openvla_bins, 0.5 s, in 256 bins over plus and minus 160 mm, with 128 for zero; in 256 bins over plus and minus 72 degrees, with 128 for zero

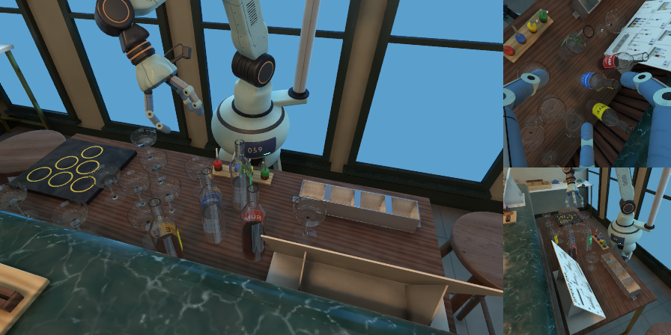R -164 -129 734, 50 77 41, -7 50 -86, 97, tips 0 -61 147, 47 27 147, -47 27 147. Base. Camera 714, -1 -76 -64

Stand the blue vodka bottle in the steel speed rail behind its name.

154 161 89 122 54 112 109 128 138 128 116 121 128 140 121 128 128 128 128
